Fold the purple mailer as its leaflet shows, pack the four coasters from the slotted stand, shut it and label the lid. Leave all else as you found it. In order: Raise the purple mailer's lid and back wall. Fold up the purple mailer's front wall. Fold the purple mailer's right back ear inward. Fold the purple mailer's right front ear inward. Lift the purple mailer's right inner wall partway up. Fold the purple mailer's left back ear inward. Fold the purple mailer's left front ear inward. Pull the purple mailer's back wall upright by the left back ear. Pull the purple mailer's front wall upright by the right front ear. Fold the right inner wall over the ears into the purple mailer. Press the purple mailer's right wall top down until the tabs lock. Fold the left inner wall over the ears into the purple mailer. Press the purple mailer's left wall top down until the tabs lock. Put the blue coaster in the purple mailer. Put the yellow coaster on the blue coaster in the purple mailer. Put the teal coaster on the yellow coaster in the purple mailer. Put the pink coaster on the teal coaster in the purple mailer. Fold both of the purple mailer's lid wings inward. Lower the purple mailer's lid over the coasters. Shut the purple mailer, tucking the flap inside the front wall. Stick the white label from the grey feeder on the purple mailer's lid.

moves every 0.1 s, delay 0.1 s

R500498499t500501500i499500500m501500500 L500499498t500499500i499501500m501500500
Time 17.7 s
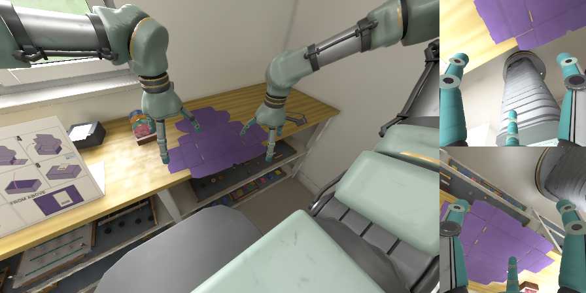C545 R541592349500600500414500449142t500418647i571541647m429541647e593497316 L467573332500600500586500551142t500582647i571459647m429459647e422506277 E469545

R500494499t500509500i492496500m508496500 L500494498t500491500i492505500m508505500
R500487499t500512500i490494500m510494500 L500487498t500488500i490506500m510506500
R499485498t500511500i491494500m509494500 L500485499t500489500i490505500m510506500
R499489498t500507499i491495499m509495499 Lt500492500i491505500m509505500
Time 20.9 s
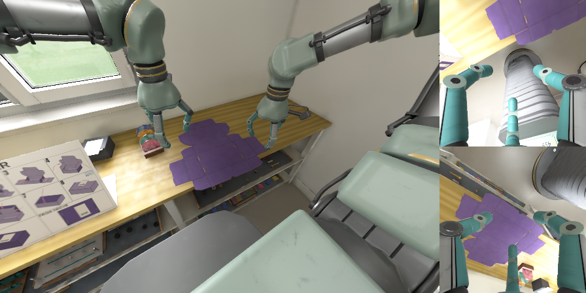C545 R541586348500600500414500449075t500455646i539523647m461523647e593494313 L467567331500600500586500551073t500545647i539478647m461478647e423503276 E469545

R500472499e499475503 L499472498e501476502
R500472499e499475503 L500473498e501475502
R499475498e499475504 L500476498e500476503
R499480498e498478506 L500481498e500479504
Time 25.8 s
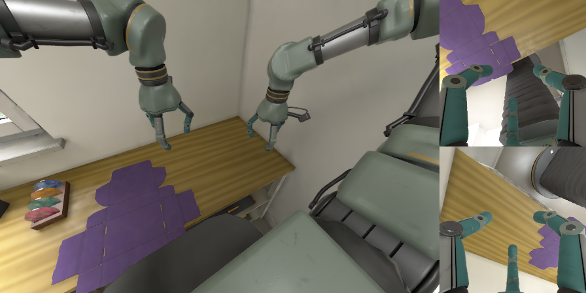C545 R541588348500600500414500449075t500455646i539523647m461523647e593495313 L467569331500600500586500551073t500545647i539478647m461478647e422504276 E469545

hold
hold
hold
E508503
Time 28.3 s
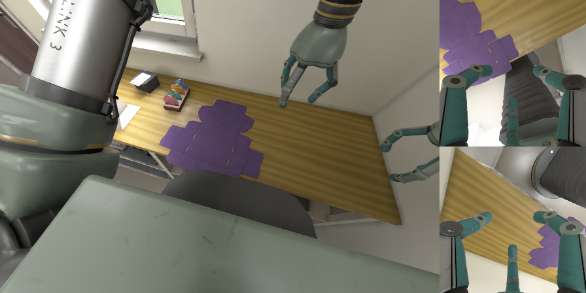C559 R614584288500600500403500526075t500455646i539523647m461523647e625491227 L550565327501600495596497473073t500545647i539478647m461478647e478501324 E515559

L500504485488503496500e497509507
L500504482487504495500e496511508
L500503480484504494500e495516511
L501502477483505493500e493519513
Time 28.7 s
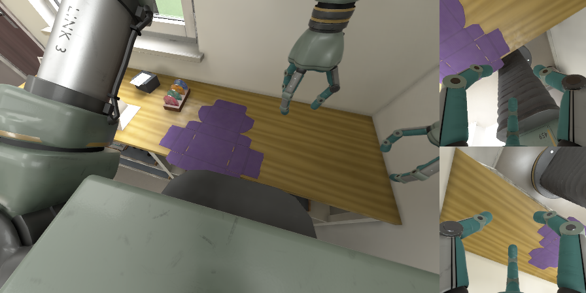C559 R614584288500600500403500526075t500455646i539523647m461523647e625491226 L550567322506598481595488470073t500545647i539478647m461478647e476504327 E515559

L501500476481505491500e492520514
L501498475479505490500e491521514
L501496475477504489500e490524515
L501493475476504488500e489526515
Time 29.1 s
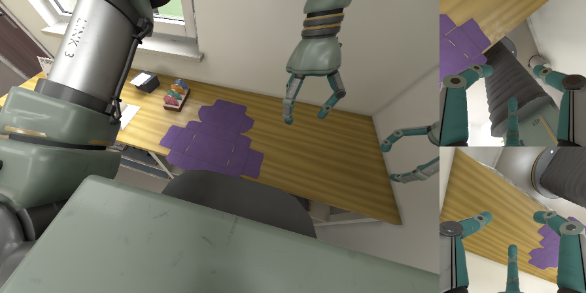C559 R614584288500600500403500526075t500455646i539523647m461523647e625491226 L552567313514590458591472469073t500545647i539478647m461478647e472511332 E515559

L502489475475503486500e488528515
L501485477474503485500e486530515
L501481479472502483500e485533515
L500477483471500482500e483535515
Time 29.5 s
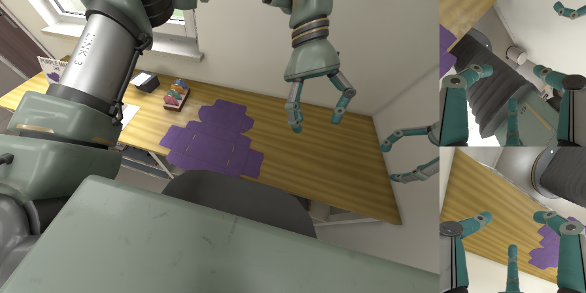C559 R614584288500600500403500526075t500455646i539523647m461523647e625491226 L553563304525570433583449477073t500545647i539478647m461478647e467520337 E515559

L500474487471498481500e483538514
L499470494470496481500e480538512
L498467500470495480500e480539510
L496466508469493479500e479542509
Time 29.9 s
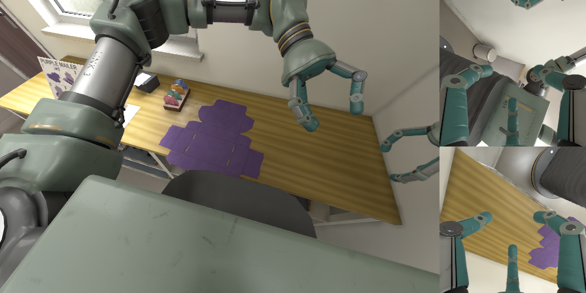C559 R614584288500600500403500526075t500455646i539523647m461523647e625491226 L554553300539536415569428501073t500545647i539478647m461478647e460533341 E515559

L495465516469490479500e476543507
L494466525468487479500e474544505
L493468533469484480500e476543503
L492471542470481481500e476543501
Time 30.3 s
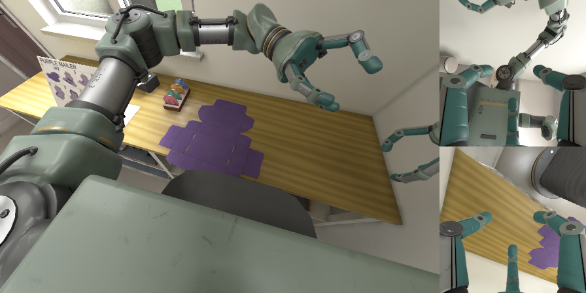C559 R614583288500600500403500525075t500455646i539523647m461523647e625490226 L553540306553492416547420537073t500545647i539478647m461478647e451546343 E515559

L493476551472477483500e474544498
L495485558474473486500e478541497
L500494563477469490500e480538495
L508503565482467495500e485529495
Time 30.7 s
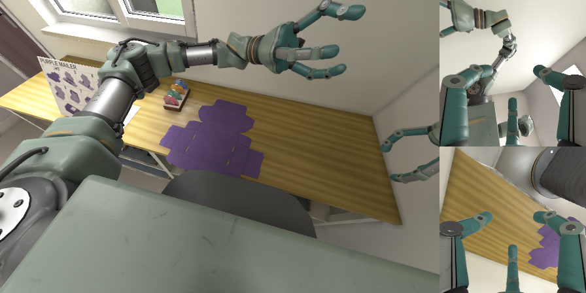C559 R614583288500600500403500526075t500455646i539523647m461523647e625491226 L552532325568456441517431571073t500545647i539478647m461478647e443560342 E515559

L515512561489466502500e492522496
L521519554495468508500e497514497
L525524545499470513500e502507499
L526526538503473517500
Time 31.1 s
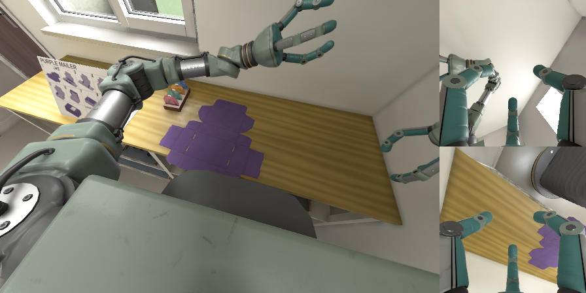C559 R614584288500600500403500526075t500455646i539523647m461523647e625491226 L558537347585453478488441580073t500545647i539478647m461478647e440566341 E515559

L526530533505475520500
L523532530507478523500
L520535528508480525500
L515536526509482526500
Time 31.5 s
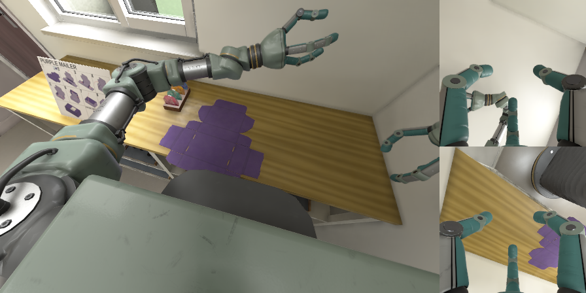C559 R614583288500600500403500526075t500455646i539523647m461523647e625491226 L568548360597476502481432571073t500545647i539478647m461478647e443567341 E515559

L511539522509484527500e511492502
L506541519509486528500e512493502
L501541515510489530500e510496501
L496541513510491531500e510495501
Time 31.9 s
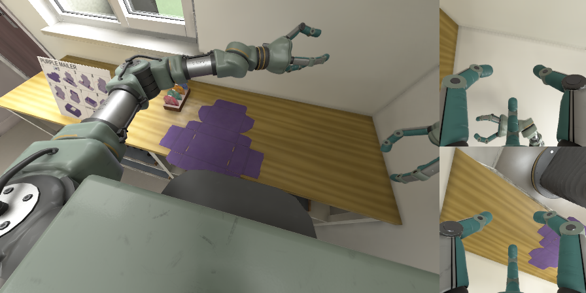C559 R614584288500600500403500526075t500455646i539523647m461523647e625491226 L572563369598506520493421560073t500545647i539478647m461478647e446565342 E515559

L492541509509493532500e511494501
L488541506509495532500e511493501
L484539503509497533500e512494501
L480537501509500533500e511494501
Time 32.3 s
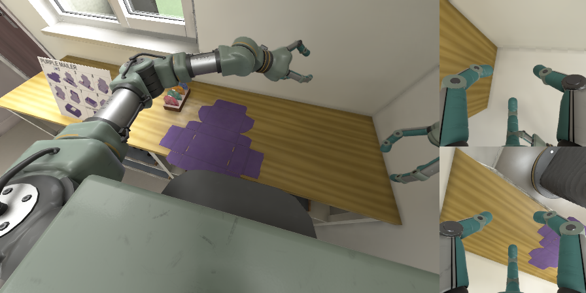C559 R614584288500600500403500526075t500455646i539523647m461523647e625491226 L569579373587538530519416552073t500545647i539478647m461478647e449564342 E515559

L477533499509502533500e512493501
L473530498508504533500e512492501
L471526496508506532500e512493501
L469523495508508532500e511497500
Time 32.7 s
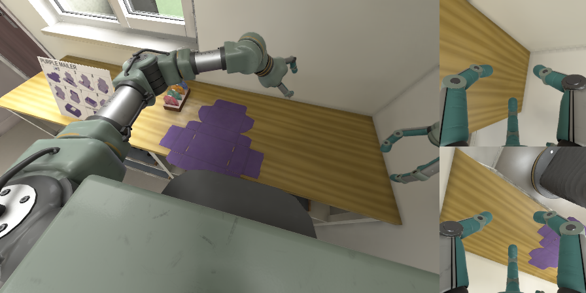C559 R614584288500600500403500526075t500455646i539523647m461523647e625491226 L561592373568566533552426542073t500545647i539478647m461478647e452561342 E515559

L468520494508509531500e511497500
L467515494507510531500e512495500
L466512495506511530500e511494500
L465508497505511529500e510495500
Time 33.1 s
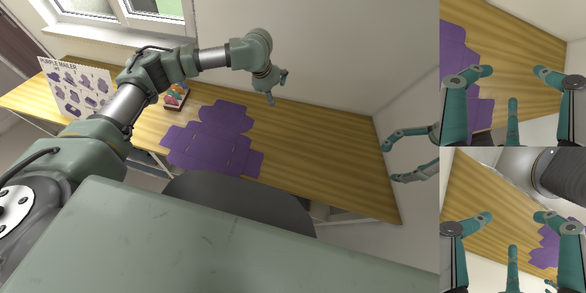C559 R614583288500600500403500526075t500455646i539523647m461523647e625491226 L550599371543584534580447529073t500545647i539478647m461478647e455559342 E515559

L463505499504511528500e508496500
L460504502503510526500e505498500
L456504505501508525500e500499500
L449504509499505524500e495501500
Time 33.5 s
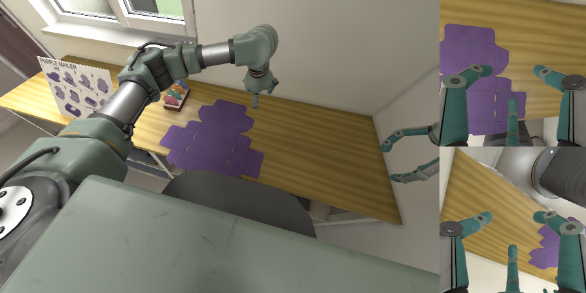C559 R614583288500600500403500526075t500455646i539523647m461523647e625490226 L536602371519592534596475515073t500545647i539478647m461478647e456558342 E515559

L437508514495499522500e485505500
L421513519490489518500e473507500
L410519521486478513500e462507499
L408521519485471508500e457508497
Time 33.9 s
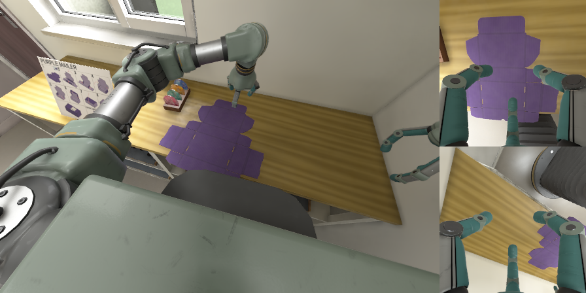C559 R614584288499600500403500526075t500455646i539523647m461523647e625491226 L513606376494596527598501520073t500545647i539478647m461478647e447560342 E515559

L415521513486468503500e456507495
L423519508487468501500e459509493
L430517504489469500500e462508492
L436515501490470500500e465507491
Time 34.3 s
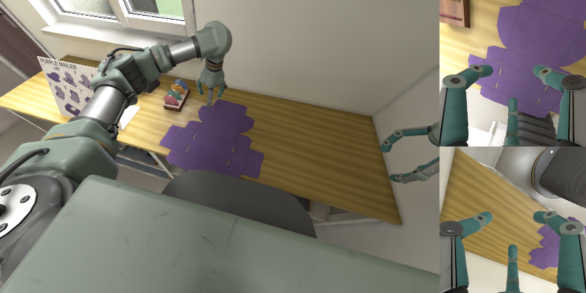C559 R614584288500600500403500526075t500455646i539523647m461523647e625491226 L484613380484599505584511553073t500545647i539478647m461478647e432562340 E515559

L442513499492472499500e467504491
L447511498493474499500e471504491
L452509496494476499500e475505492
L457508495494478500500
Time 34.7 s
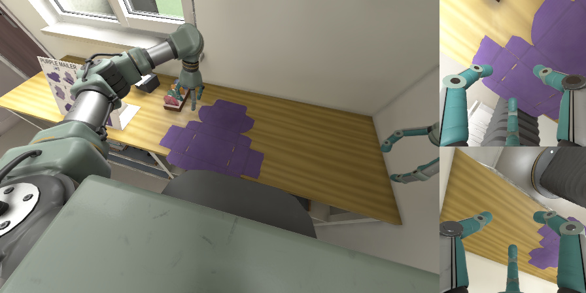C559 R614584288500600500403500526075t500455646i539523647m461523647e625491226 L465618380486599490562517577073t500545647i539478647m461478647e420564337 E515559

L463507495495481500500
L468504495495484500500
L473503495496487500500
L478502495497489500500
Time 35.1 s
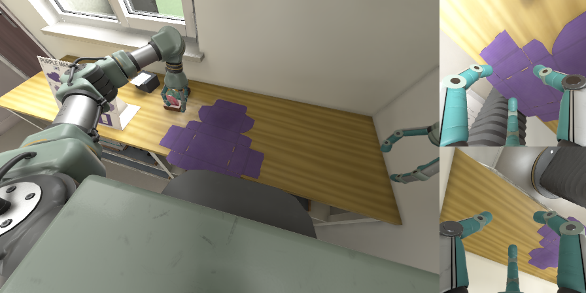C559 R614583288500600500403500526075t500455646i539523647m461523647e625491226 L453621378489598482545521587073t500545647i539478647m461478647e415564334 E515559

L483501496498492500500
L489500497499494500500
L493500498
hold
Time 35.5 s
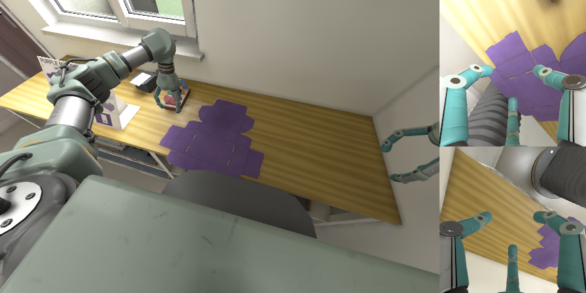C559 R614583288500600500403500526075t500455646i539523647m461523647e626491226 L447622377492597478534524591073t500545647i539478647m461478647e410564332 E515559

hold
L500498499500500500500
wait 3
R500498498
R501497498501500501500
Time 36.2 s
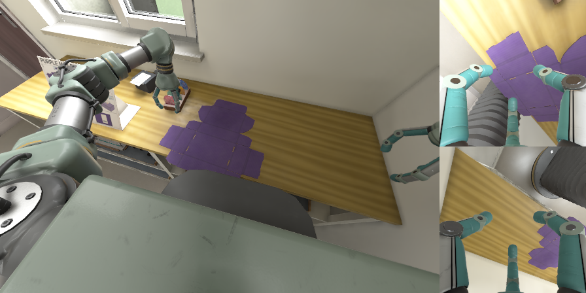C559 R614583288500600500403500526075t500455646i539523647m461523647e625491226 L446622377492597477534524591073t500545647i539478647m461478647e410564332 E515559

R502496497502501501500
R504495497503501502500
R505494496504501502500
R506493496505501503500e511515481
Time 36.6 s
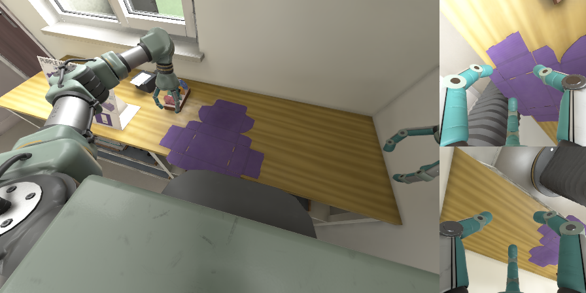C559 R615582287498600503404497526075t500455646i539523647m461523647e627492222 L446622377492597477534524591073t500545647i539478647m461478647e410564332 E515559

R506492495506501504500
R507492495507500505500
R506492495508500506500e514525473
R505492496509499507500e516531473
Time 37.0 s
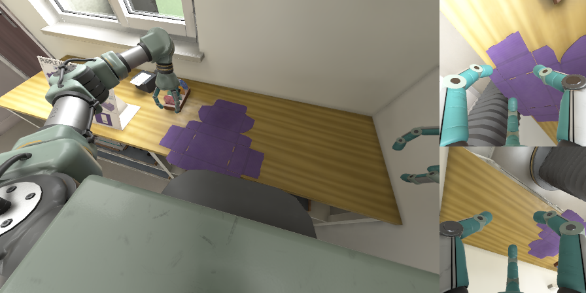C559 R618580286492599511404490526075t500455646i539523647m461523647e631499213 L446622377492597477534524591073t500545647i539478647m461478647e410564332 E515559

R504493497510499507500e517536474
R503493499511498507500e516540476
R500494501511496508500e516544480
R497495504512494509500e516548485
